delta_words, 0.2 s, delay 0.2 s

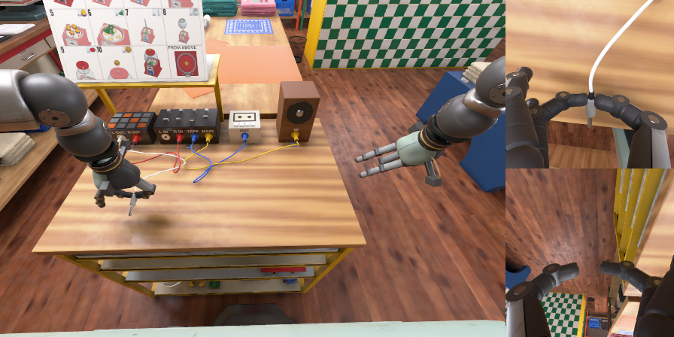R 406 441 381, 11 94 31, -99 12 -1, 25, tips 0 -22 128, 23 102 129, 0 20 131, -23 102 129. L -318 475 300, -8 99 8, 100 8 2, 6, tips 0 14 128, 23 -79 144, 0 -9 131, -23 -79 145. Base. Camera 542, 0 77 64, 100 0 0

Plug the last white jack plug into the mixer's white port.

R right 0 tipaway 0t500500500i500500500m500500500r500500500 L right 1 up 23 away 27 tipaway 10 ccw 31 tipright 7 close 6t500481487i500501500m500529476r500500500 B500500500
